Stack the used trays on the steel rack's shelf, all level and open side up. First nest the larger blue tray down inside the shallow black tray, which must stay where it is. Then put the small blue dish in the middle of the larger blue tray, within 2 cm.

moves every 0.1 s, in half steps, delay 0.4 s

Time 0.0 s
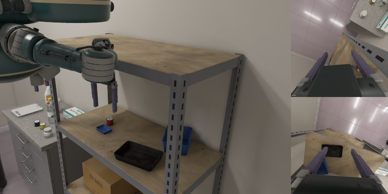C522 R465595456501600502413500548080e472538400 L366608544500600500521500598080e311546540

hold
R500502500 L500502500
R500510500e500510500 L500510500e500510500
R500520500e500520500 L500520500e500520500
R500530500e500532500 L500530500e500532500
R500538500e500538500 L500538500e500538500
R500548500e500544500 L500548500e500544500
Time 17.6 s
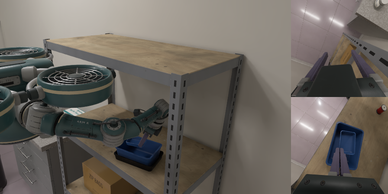C522 R499647474465589529532483593002e477601422 L366668544500600500521500598080e311606540

R510560505
R510560505
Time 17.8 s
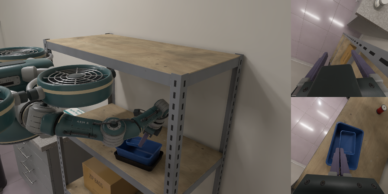C522 R499647474465589529532482593002e477601422 L366668544500600500521500598080e311606540

R510554505
R507544502
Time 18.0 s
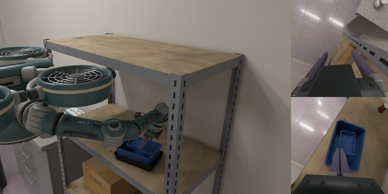C522 R500652475464589529532483593002e477602423 L366668544500600500521500598080e311606540

R503530501
R502516499
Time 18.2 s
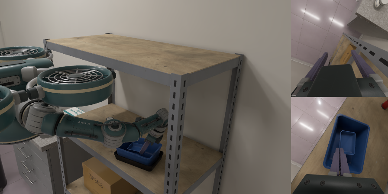C522 R501659475464589529532483593002e476604426 L366668544500600500521500598080e311606540

R500506500
hold
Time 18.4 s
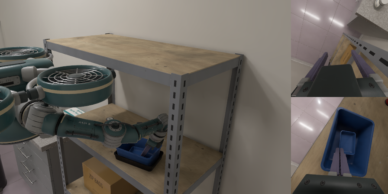C522 R502664476464589529532483593002e476606429 L366668544500600500521500598080e311606540

hold
R500500500500498500512
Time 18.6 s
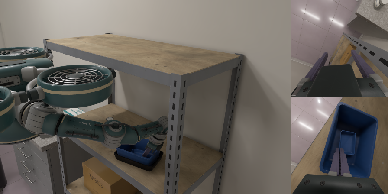C522 R502667476465589529532482593002e475607430 L366668544500600500521500598080e311606540

hold
R500500500500500500500
hold
